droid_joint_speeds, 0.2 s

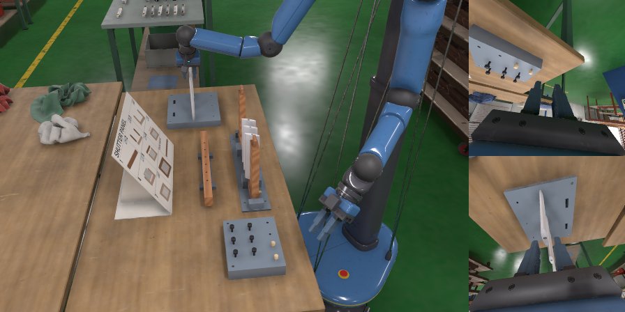R joints 30 23 79 -24 -96 75, 477 -553 237, -14 -40 -91, 94 -33 0, 30. L joints 32 -13 99 23 -50 -36, 453 375 141, 66 7 -75, -10 99 0, 24. Torso joints 845. Base. Camera 986 1000 982, -34 -74 -59, -90 43 -2

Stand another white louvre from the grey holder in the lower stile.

[0.00, -0.02, -0.22, 0.01, 0.22, 0.10, 0.68, 0.00, 0.00, 0.00, 0.00, 0.00, 0.00, 0.74, 0.000, 0.000, 0.000, 0.00]
